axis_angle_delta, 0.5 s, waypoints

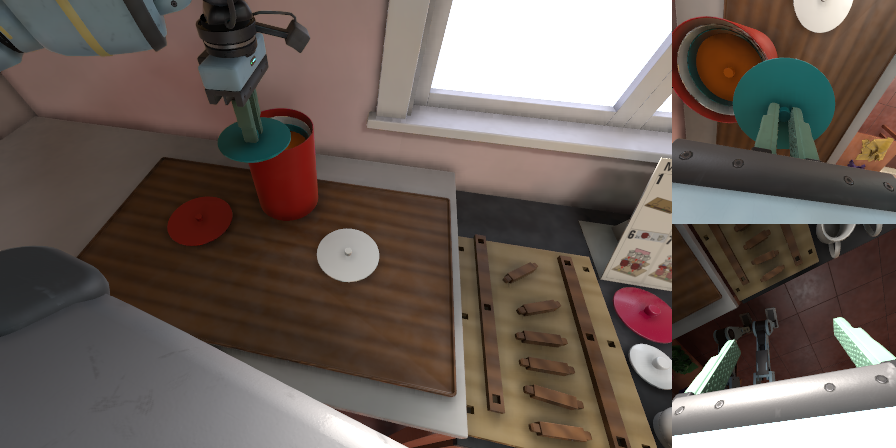R 328 -302 316, 0 0 -100, 1 -100 0, 110. L 526 320 256, -1 0 -100, -96 -26 1, 14. Base. Head 24 52. Camera 200 31 544, 56 25 -79, 41 -91 0

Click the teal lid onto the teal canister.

right position: 0.0 0.0 0.0
left position: 8.3 1.6 -1.2; rotation: 0.45 -0.89 0.06 0.4; gripper: 1.0
head: 0.0 -0.1
